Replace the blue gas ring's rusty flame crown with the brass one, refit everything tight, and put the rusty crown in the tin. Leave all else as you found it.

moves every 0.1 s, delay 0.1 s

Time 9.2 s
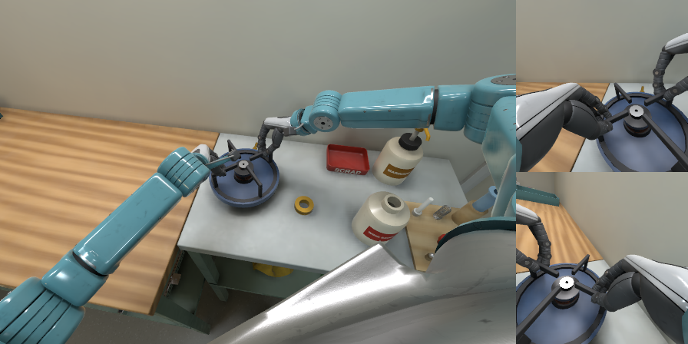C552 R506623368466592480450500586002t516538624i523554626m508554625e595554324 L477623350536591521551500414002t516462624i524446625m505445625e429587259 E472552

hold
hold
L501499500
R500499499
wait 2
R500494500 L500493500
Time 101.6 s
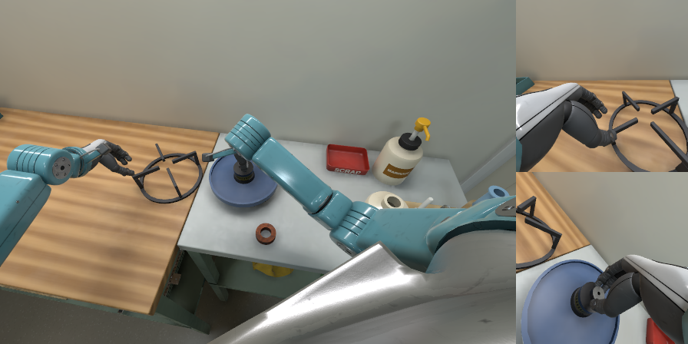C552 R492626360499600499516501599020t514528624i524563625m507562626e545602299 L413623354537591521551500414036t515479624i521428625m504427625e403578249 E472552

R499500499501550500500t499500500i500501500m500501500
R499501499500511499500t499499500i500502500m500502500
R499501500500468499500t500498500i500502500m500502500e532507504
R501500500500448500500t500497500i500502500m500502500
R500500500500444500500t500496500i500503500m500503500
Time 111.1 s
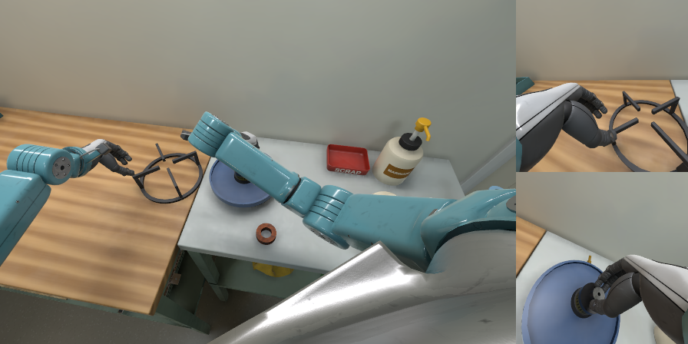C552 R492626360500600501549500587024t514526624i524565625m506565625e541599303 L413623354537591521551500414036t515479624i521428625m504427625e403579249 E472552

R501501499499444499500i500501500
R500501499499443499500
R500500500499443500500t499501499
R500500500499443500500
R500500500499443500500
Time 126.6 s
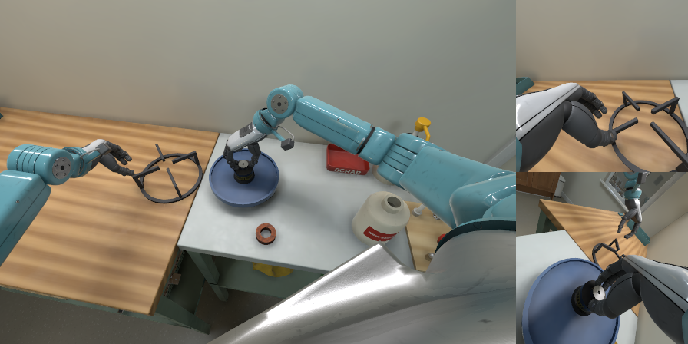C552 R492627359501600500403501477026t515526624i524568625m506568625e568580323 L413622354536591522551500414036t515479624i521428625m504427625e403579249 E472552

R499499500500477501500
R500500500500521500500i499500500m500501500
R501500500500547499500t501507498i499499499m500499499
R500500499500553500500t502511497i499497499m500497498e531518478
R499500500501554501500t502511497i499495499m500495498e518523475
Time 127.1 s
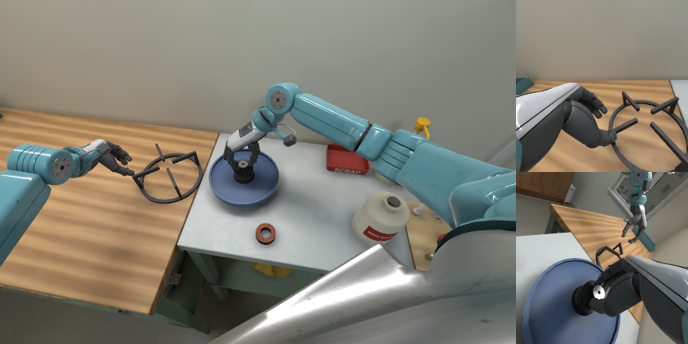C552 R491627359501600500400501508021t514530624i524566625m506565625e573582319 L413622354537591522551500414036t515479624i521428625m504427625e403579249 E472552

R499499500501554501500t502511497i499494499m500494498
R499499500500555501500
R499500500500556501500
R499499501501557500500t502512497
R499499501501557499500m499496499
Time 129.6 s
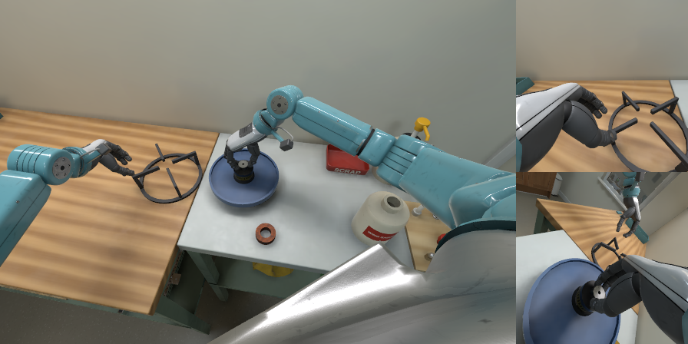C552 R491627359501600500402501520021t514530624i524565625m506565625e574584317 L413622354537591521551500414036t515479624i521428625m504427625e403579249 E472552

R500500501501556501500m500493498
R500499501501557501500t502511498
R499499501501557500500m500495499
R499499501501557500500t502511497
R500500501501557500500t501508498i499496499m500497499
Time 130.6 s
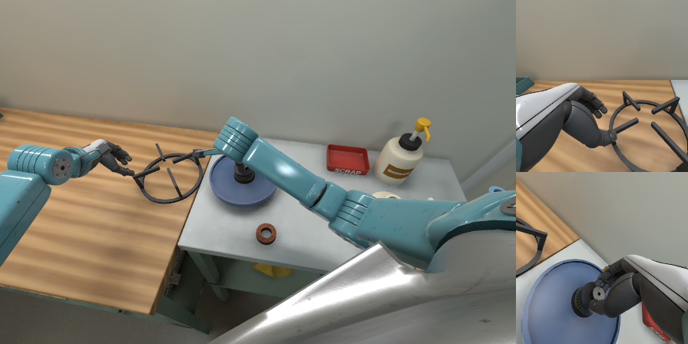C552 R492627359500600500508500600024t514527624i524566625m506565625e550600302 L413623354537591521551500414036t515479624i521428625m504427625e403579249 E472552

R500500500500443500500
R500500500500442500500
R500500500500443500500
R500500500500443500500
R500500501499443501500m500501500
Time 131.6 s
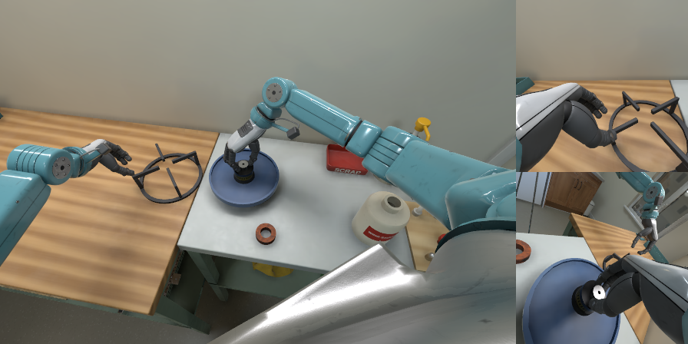C552 R492627359500600500411500455023t516528624i524566625m506566625e562578324 L413622354536591521551500414036t515479624i521428625m504427625e403579249 E472552

R500500500500537500500
R501500499500553501500t500508498m500497499
R500500499501554501500t501509498i500496499m500496499e528516479
R499500500501554500500t502509498i499495499m500495499
R499500500500554501500t502508498i499496499m500496499
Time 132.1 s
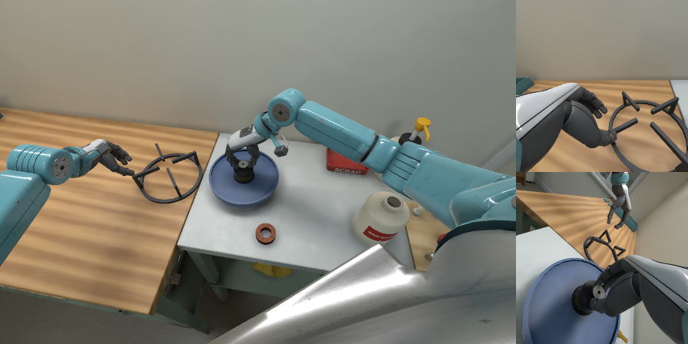C552 R492627359501600500407501537020t514529624i524565625m506564625e575586316 L413622354537591521551500414036t515479624i521428625m504427625e403579249 E472552

R499500500501555501500t501503500i500499500m500499500
R499499500501553500500t501500500i500501500m500501500
R499499501501534500500t501499500i500502500m500502500
R499499501501513500500t501499500i500503500m500502500
R500500501501503500500t501500499
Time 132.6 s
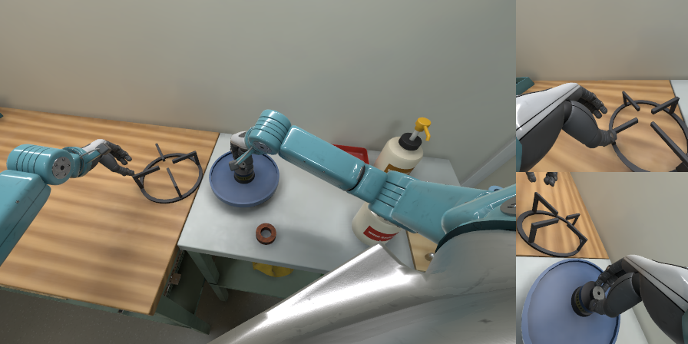C552 R492627359500600500453500588025t513526624i524567625m507566625e569594309 L413622354537591521551500414036t515479624i521428625m504427625e403579249 E472552

R500500500i500501500
R500500500500500500500
Rt501500500i500501500m500502500
R500500501t501500500
R499500501500497500500
R499500501500481500500
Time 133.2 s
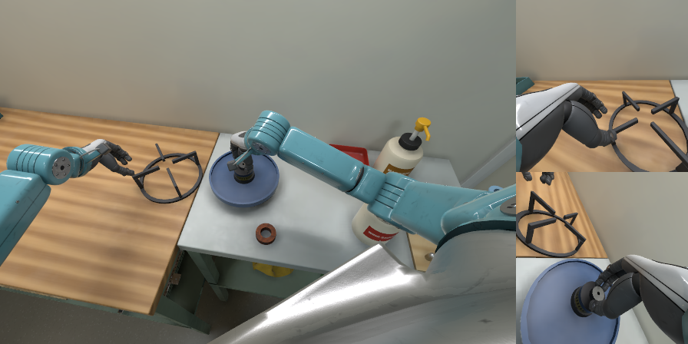C552 R491627360500600500453500588028t514525624i524569625m507568625e568594309 L413622354537591521551500414036t515479624i521428625m504427625e403579249 E472552

R499500500500464500500
R500500500500456500500
R500500500500455500500
R500500500500455500500m500501500
R500500500499455500500t500499500e491485516
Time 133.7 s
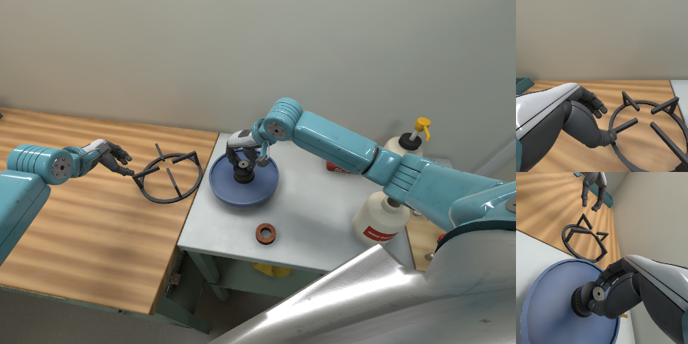C552 R491627359501600501408500539028t515525624i524569625m507568625e575584317 L413622354537591522551500414036t515479624i521428625m504427625e403579249 E472552

R500500500499455500500
R499500499500454500500t500501500i500499500m500497500
R500500500500454500500t500503500i500496500m500496500
R500499500500458500500m500495500
R500499499500473500500t500503500i500496500m500495500
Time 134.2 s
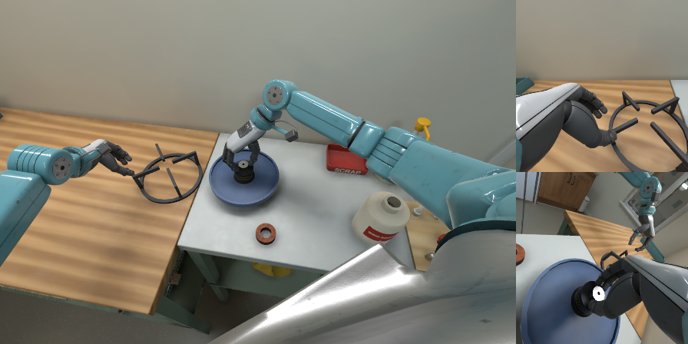C552 R491627359500600500409500458026t515526624i524567625m507566625e561577325 L413623354536591521551500414036t515479624i521428625m504427625e403579249 E472552

Rt500498500i500496500m500495500
Ri500496500
Rt500501500i500501500m500499500
R500501501500500500500t501514497i499497499m499496498
Rt502525493i498491497m499491496
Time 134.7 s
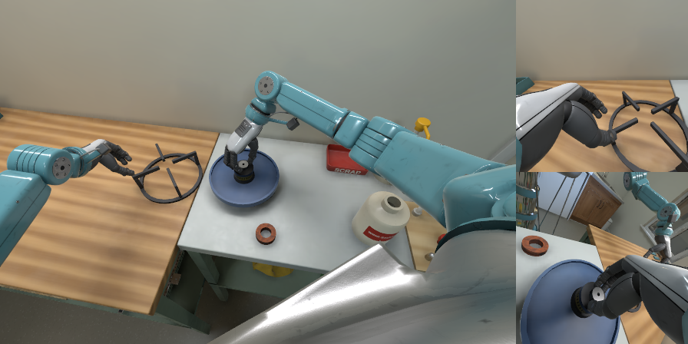C552 R491627359500600500417500444023t515525624i524563625m507563626e559577326 L413623354537591522551500414036t515479624i521428625m504427625e403579249 E472552

Rt503531488i498487495m499486493
R499500500500502500500t502529489
R499500500500512500500t502529489i498486495m499485493
R499499500500522500500
R499499501500527500500i498487496
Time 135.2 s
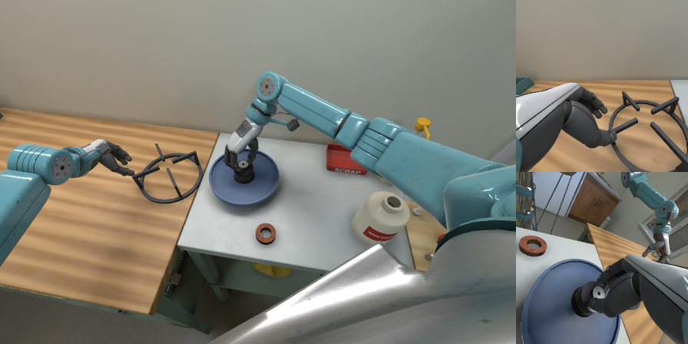C552 R491627359500600500411500454019t516529624i523562624m506562625e563578324 L413623354537591521551500414036t515479624i521428625m504427625e403579249 E472552

R499500501500529501500t502526490i498489496m500487494
R499500501501529501500t501522493i499491497m501489496
R499500501501528500500t502525491i498490497m501488495
R499500502500528500500t503528490i498489496m500486494
R500500502500529501500t504529489i498488496m499485493
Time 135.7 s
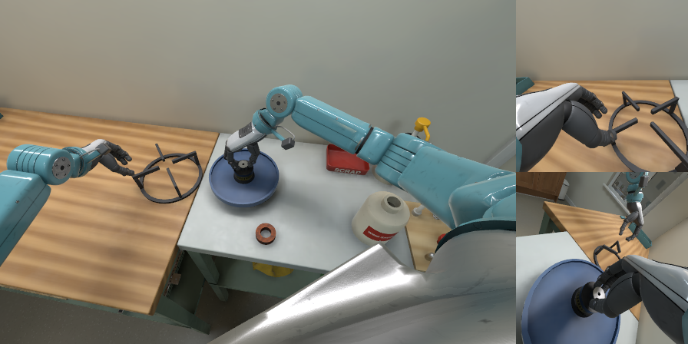C552 R491627359501600500400501504019t514528624i524561625m507563625e573582319 L413622354537591522551500414036t515479624i521428625m504427625e403579249 E472552

R500500502500529501500
R500500502500528500500
R500500502501528500500
R500500502501529500500
R501500502500529500500t507530489i498490496m498484493
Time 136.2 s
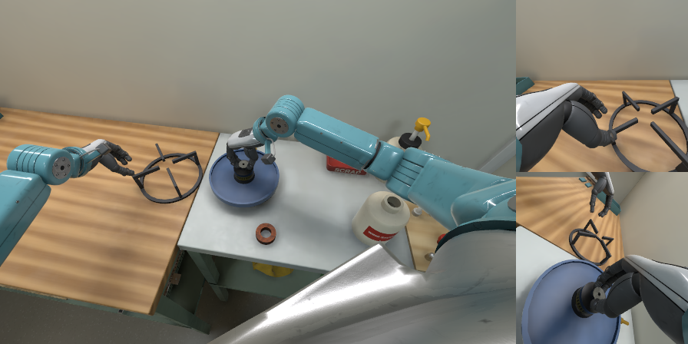C552 R491627359500600500415500553018t512528624i524560624m507563625e575587314 L413622354537591522551500414036t515479624i521428625m504427625e403579250 E472552

R501500503500528500500
R501500503500521499500
R501500502501514499500t510530488
R502500502501511499500
R500500500499496500500
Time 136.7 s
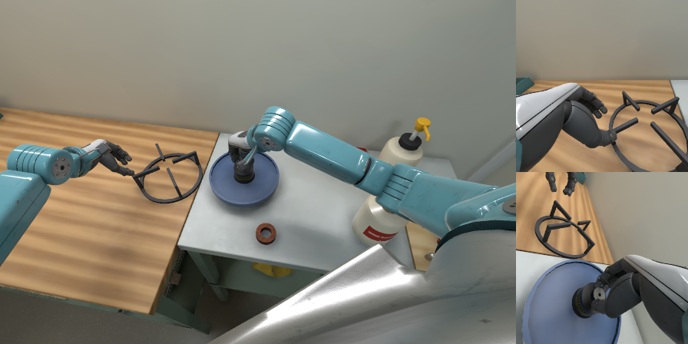C552 R491627359500600500441499581018t511529624i524559624m506563625e571592311 L413622354537591522551500414036t515479624i521428625m504427625e403579249 E472552

hold
Rt511529489i497490496m500484492
R499500500500500500500
hold
R499500501
hold
R500500502501505499500
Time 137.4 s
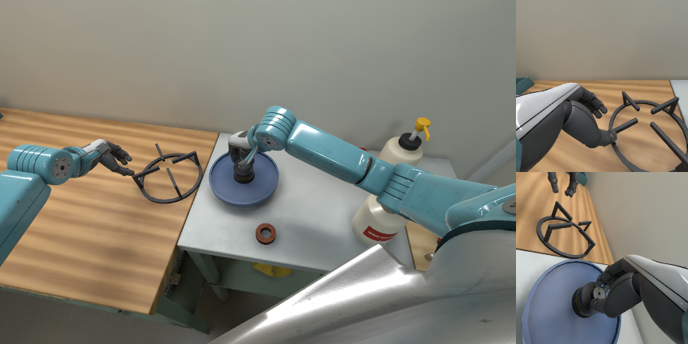C552 R491627359499600500437500577018t513529624i524560624m505562625e572591311 L413622354537591522551500414036t515479624i521428625m504427625e403579249 E472552

R500500502501513499500
R500500502500519500500
R500500502500522500500
R500500502500522500500t511530488i497489496
R501499502500522500500
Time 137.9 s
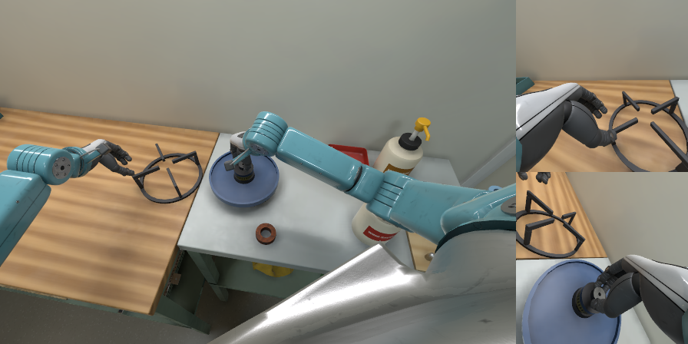C552 R491627359499600500463500593017t512529624i524560624m505563625e566595309 L413622354537591522551500414036t515479624i521428625m504427625e403579250 E472552

R501499502500518499500
hold
hold
R502500502501502500500
hold
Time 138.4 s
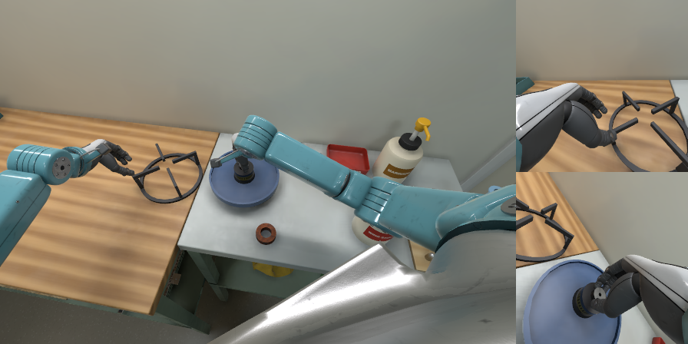C552 R491627359499600500478500597018t512529624i524559624m505563625e562597307 L413622354537591522551500414036t515479624i521428625m504427625e403579249 E472552

Rt513530488m500483492
R500500500500500500500
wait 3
R501500501t508519495i498494498m500489496
R502500502500502499500t501503500i500499500m500498500
Rt500499500i500501500m500501500
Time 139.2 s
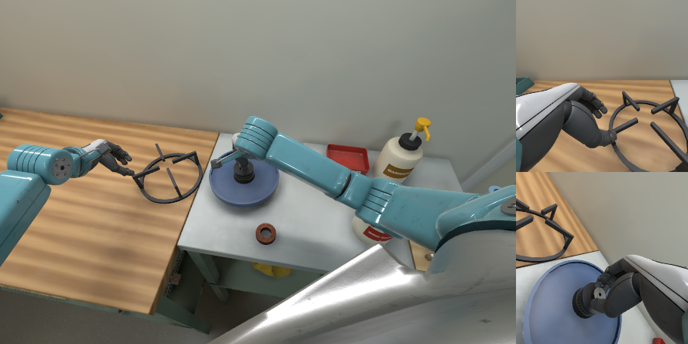C552 R491627359499600501477499597018t513528624i524560624m506563625e562597307 L413623354537591522551500414036t515479624i521428625m504427625e403579249 E472552

R501499501t500499500i500502500m500501500
R501494501t501499499m500502499
R499488501499500500500t501499500i500502500m500503500
R490482505498498503500t501495500i500507500m500507500
R479480509498495506500t502496500i500508500
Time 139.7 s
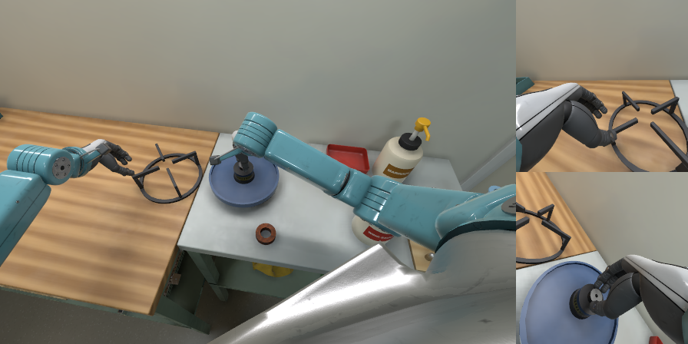C552 R490624360499600500478500597025t513525624i524563625m506566625e560595309 L413622354537591521551500414036t515479624i521428625m504427625e403579249 E472552

R466488516496492510500t502497500i500507501
R455499521495490513500t502500500m501501500
R449504523495488514500
R449504523495488515500
R453504522495489514500
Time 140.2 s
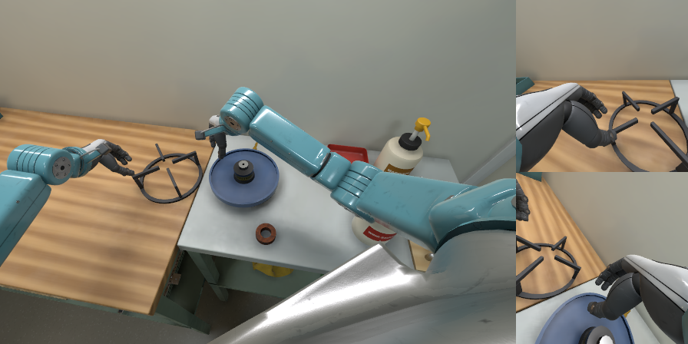C552 R468620369480597490461502592034t515522624i524571626m507571625e546590315 L413623354536591521551500414036t515479624i521428625m504427625e403579249 E472552

R460504519496491512500
R471503513497494509500
R482502508499496506500
R492501504500498503500
hold
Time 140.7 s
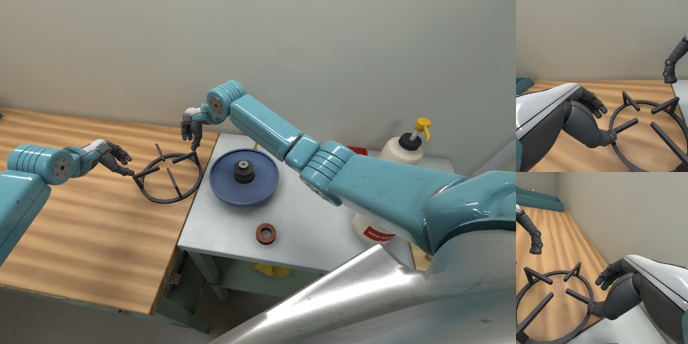C552 R452621376467592480449500586034t515522624i524571626m507571625e535584318 L413623354537591521551500414036t515479624i521428625m504427625e403579249 E472552

hold
hold
hold
R498508498t500505500i500494500m500495500 L503506501t500495500i500505500m500505500
R495515496 L506513503
R493521494m500495500 L508520504t500495500i500505500
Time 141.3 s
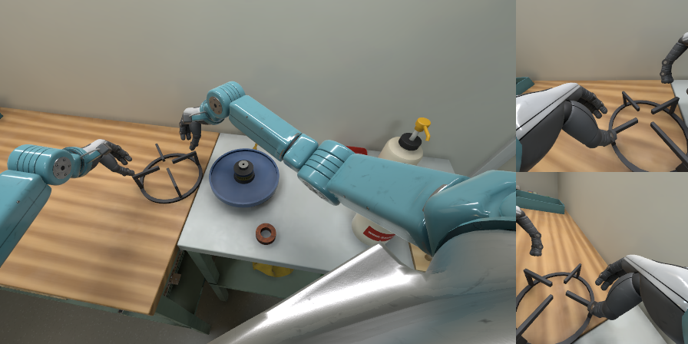C552 R451624376466592480449500586030t515524624i524569626m507569626e534584317 L414624354537591521551500414032t515477624i521430626m504429625e404579250 E472552

R492523494t500503499i500497499m500498499 L509521504t500496500i500506500m500505500
R494520495499500500500t501514496i499492497m499493497 L508518503t500496500i500505500m500505500
R495514497t500503500i500495500m500495500 L506513503t500496500i500506500
R498507499 Lt500496500i500506500m500505500
Rt499497502m500498501 L501502501t500496500i500506500m500505500
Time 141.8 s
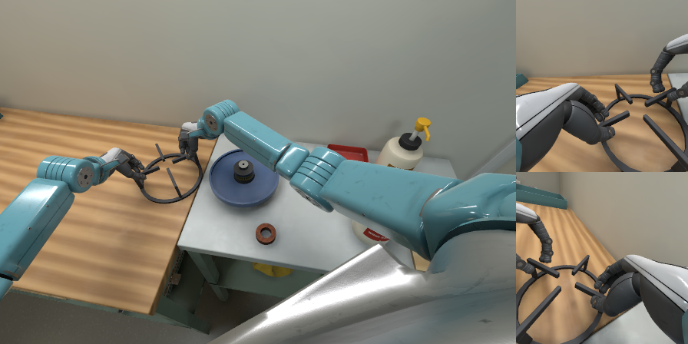C552 R447633374466592479449500586012t516535622i523560624m506562624e531585315 L417633356537591521551500414020t515471624i521437626m504436625e409581252 E472552

Rt500500501i500496500m500496500 L500500500t500496500i500506500m500505500
Rt500503501i500495500m500495500 Lt500496500i500506500m500505500
Rt500504500i500495500 Lt500496500i500506500m500505500
Rt500505500i500495500m500495500 Lt500496500i500501499m500505500
Rt500505500i499500500m500501500 Lt500496500m500505500
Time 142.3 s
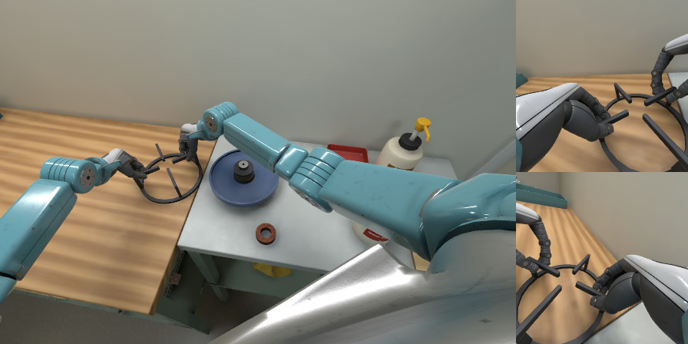C552 R447633374466592480449500586008t515534624i524556626m507557625e530585315 L417633356537591522551500414006t516465624i521445627m504444625e409582252 E472552

Rt500502500m500501500 Lt500499500i500503499m500501500
Rt501514495i498492497m499493497 Lt501486495i499513496m500504497
Rt503526488i497484494m499486493 Lt503472487i498522491m500509494
Rt505535481i496479490m498481489 Lt505463480i497527486m501512493
Ri496481491m498483490
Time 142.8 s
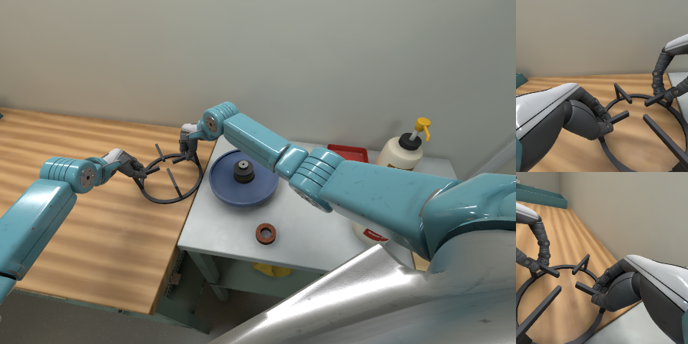C552 R447633374466592479449500586003t515537624i524555626m507555625e530585315 L417633356537591521551500414002t516464624i521447626m504446625e409582252 E472552

R499497500i496480491m498483491 L500497500t504464481
R500492500 L500492500i497527486m499512494
R501482500 L501482500m499512494
R503472500 L503472500
R511464500 L510465499
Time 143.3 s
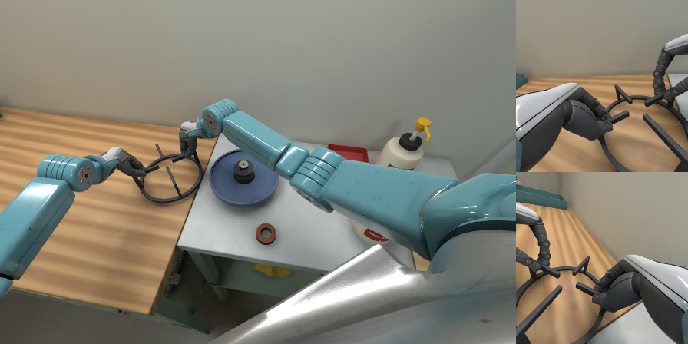C552 R448629373466592479449501586002t514538624i521555626m504555625e532585315 L418629356537591521551500414001t516463624i521447626m504446625e407580251 E472552

R522462499 L521461497
R532464497e532503507 L531463496
R539468497e537503506 L538468496
R543474496 L542474496e507497508
R545479496 L544479496e510498510
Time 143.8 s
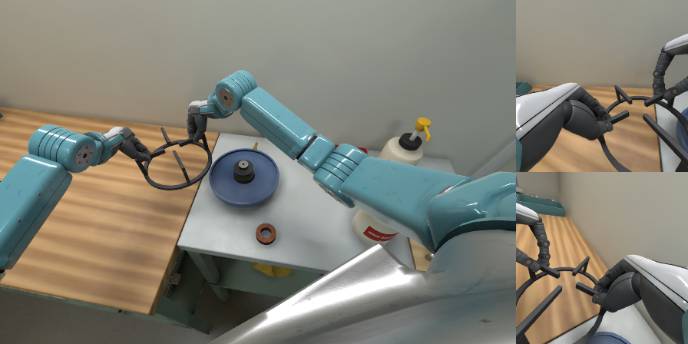C552 R462611372466592480449500586002t514538624i521555626m504555625e549587318 L432611355536591522551500414001t516463624i521447626m504446625e408579253 E472552

R547484496t505533482i498479490m501483490 L546484495e514501511
R548490496 L547491495e518504511
R549495496 L548495495e522504511
R549498495t504534482i495481491 L549498495e524504510
R548501495 L548502495e525504510
